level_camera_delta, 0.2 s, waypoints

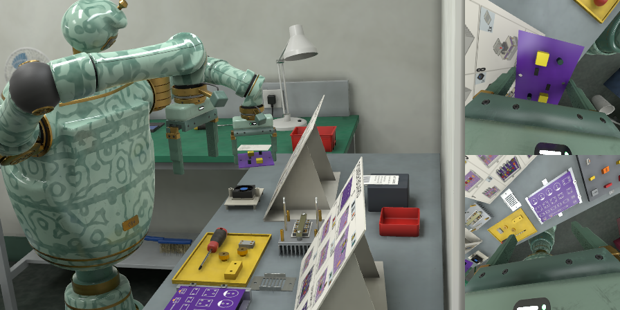R -107 409 1358, 0 100 0, -53 0 -84, 110. L 16 588 1920, -1 100 0, -100 -1 -2, 97. Base. Camera 754, -2 29 96, 100 8 0

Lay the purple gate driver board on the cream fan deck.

R500500500 L483506561501488500490 B500500500
